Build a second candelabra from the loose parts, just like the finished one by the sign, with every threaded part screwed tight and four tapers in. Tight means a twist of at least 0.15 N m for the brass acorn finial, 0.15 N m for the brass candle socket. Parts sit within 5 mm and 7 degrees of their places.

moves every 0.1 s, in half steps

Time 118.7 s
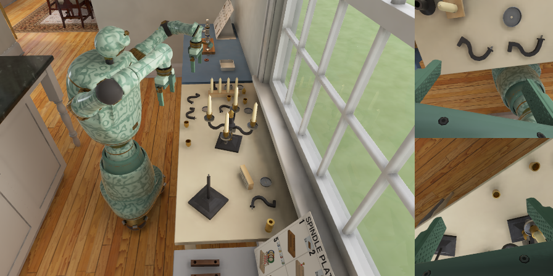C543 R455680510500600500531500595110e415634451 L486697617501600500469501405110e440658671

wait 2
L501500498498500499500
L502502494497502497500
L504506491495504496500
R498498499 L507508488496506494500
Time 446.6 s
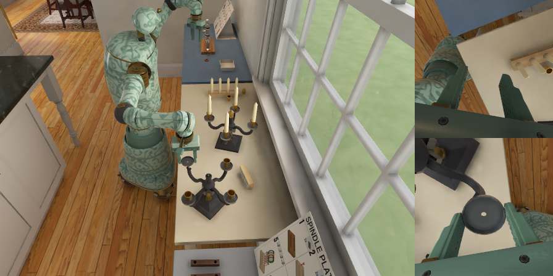C543 R480717443503600498400503494055e415676476 L485679673500600501586500448044e442638730

R502502490
R504502491
R501504492
R500506494
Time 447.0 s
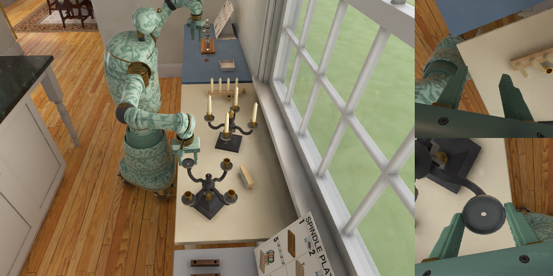C543 R481718441503600497400503495055e416676476 L485679673500600501586500448044e442638730

R501508496
R501508498
R500508500
R500510500
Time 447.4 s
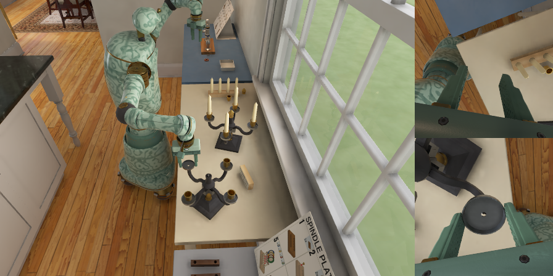C543 R481720441503600497400503494055e417676476 L485679673500600501586500448044e442638730

R500510500
R498510499
R498510499
R500510500
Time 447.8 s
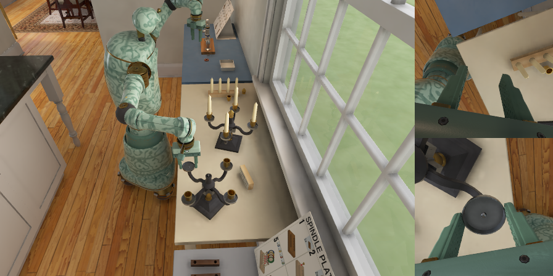C543 R481723441503600497400503494055e416677476 L485679673500600501586500448044e442638730

R500508500
R500506500
hold
R500504500
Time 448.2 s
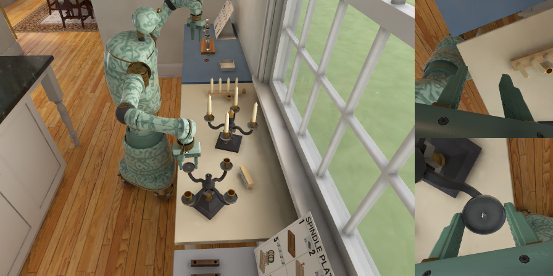C543 R481724441503600497400503494055e416677476 L485679674500600500586500448044e442638730

hold
hold
R500500500
hold
hold
hold
R500500500
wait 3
R500500500500500500514
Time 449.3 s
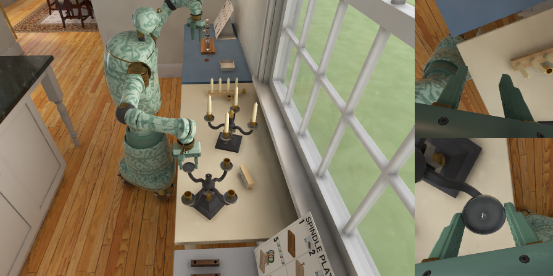C543 R481724441503600497400503494055e416677476 L485679674500600501586500448044e442638730

hold
hold
hold
hold
R497494501
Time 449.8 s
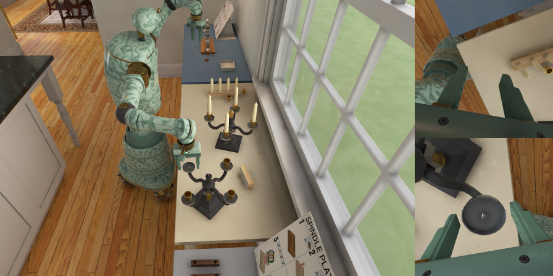C543 R481724441503600497400503494069e416677476 L485678673500600501586500448044e442638730

R497488501
R497470503
R498448506
R498434523500498500500
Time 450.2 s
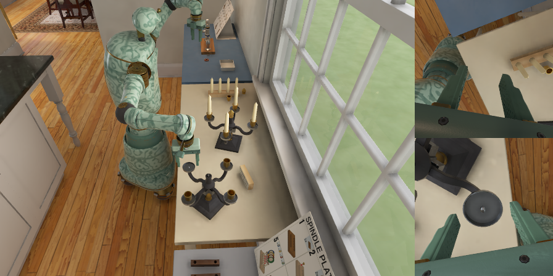C543 R481717441503600497400503495069e416676476 L485678673500600501586500448044e442638730

R498434544500496500478
R496444567500488500500
R496460587499478502500
R495474601501466503500
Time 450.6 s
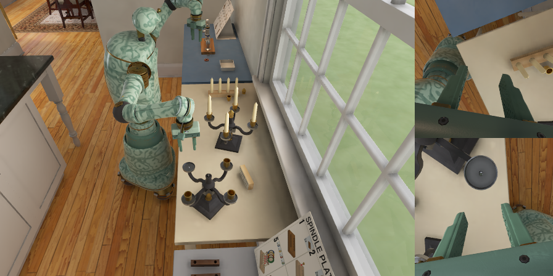C543 R480706454504600497401503486047e413675476 L485678673500600501586500448044e442638730

R497484608501458503500
R496488610501452503500
R498492611501450503500e503506499
R500494611501450503500
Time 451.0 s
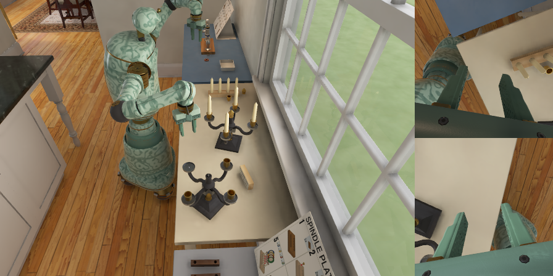C543 R480703477503600497411501454047e411674476 L485678674500600501586500448044e442638730

R503494613501448503500
R505496614500448504500
R508498612501448503500
R511500611501450503500
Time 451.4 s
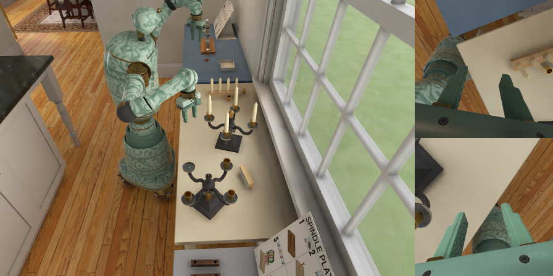C543 R481702500503600497434499425047e419675476 L485679674500600501586500448044e442638730

R513500610501448503500
R518500610501448503500
R522500609501450503500
R524500610501450503500
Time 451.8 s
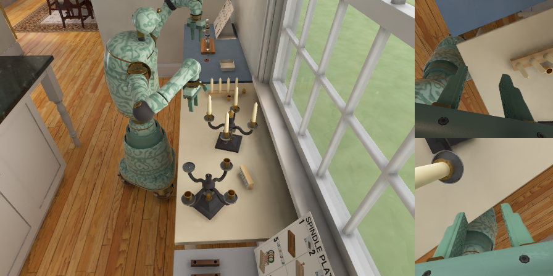C543 R485702523502600497465498406047e437676479 L485679673500600501586500448044e442638730

R528500610502448501500e598496540
R532500607502448501500e595492548
R536498606502448501500e593482558
R539498603501448503500
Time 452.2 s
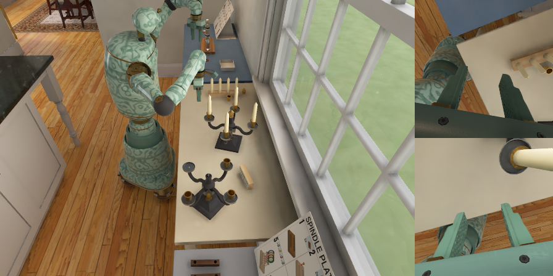C543 R492702545501600498502498400047e457674489 L485678673500600501586500448044e442638730

R542500602499450502500
R546502602500450500500
R550502599502448501500
R552502597502448501500
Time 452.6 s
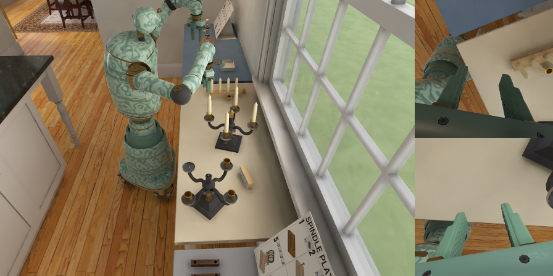C543 R502702566500600498539498408047e474670505 L485679674500600501586500448044e442638730

R555506596503448499500
R558510595503450499500
R559512591501450498500
R562514590501448498500
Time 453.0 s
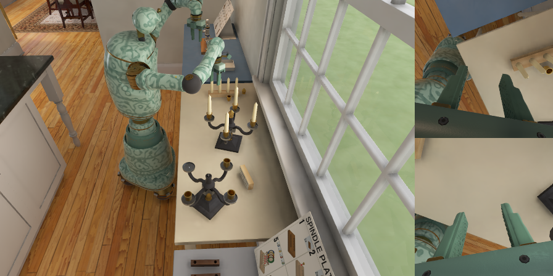C543 R515704586500600498569499428047e485667524 L485679674500600501586500448044e442638730

R562518588503448499500
R563524587503450499500
R564532585501450498500
R561542580501450498500
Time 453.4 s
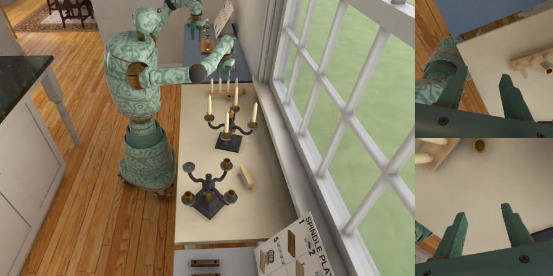C543 R528709604499600499591500458047e490666545 L485679673500600501586500448044e442638730

R557552574501450498500
R548568559501456498500
R534582545501464496500
R521590528503476497500e501560537
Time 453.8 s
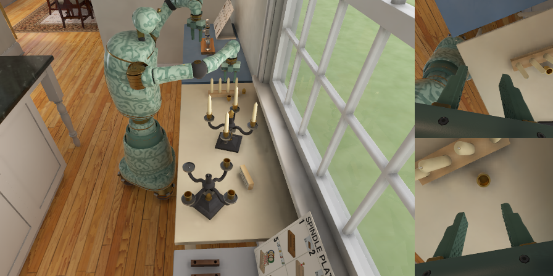C543 R538723617499600499599501489047e491672564 L485679674500600501586500448044e442638730

R512590513503486499500
R505576504501494498500
R502552501
R500528500
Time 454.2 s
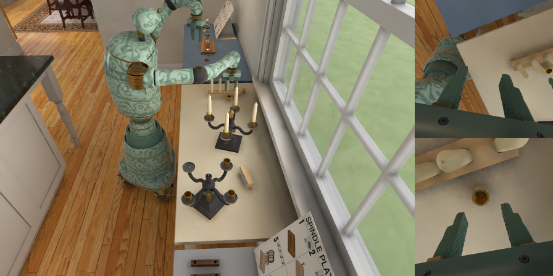C543 R540738618499600500600501495047e490682567 L485679674500600501586500448044e442638730

R500510500
hold
hold
R497510503
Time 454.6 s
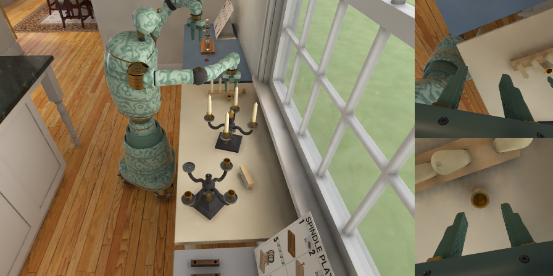C543 R540740618500600500600500495047e490683567 L485679674500600501586500448044e442638730

R495522507
R495538509
R495550509
R496552505
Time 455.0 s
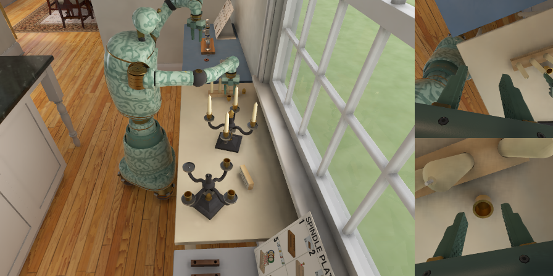C543 R539747620500600500600500495047e490687568 L485679674500600501586500448044e442638730

R497546501
R497532501
R497518501
R500506500
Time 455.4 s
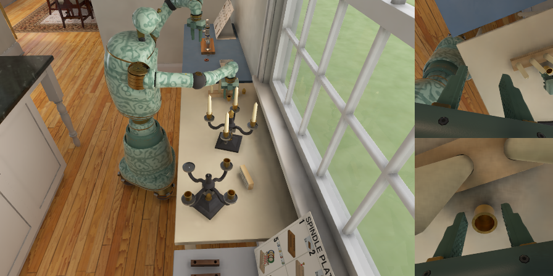C543 R539755620500600499600500495047e489692570 L485679674500600501586500448044e442638730

hold
hold
hold
R498498499500500500460
R498498499500500500460
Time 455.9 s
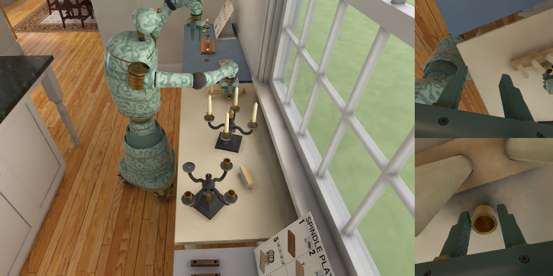C543 R539755620500600500600500495028e489692570 L485679674500600501586500448044e442638730

R500498500500500500464
hold
R497494501
R498484499
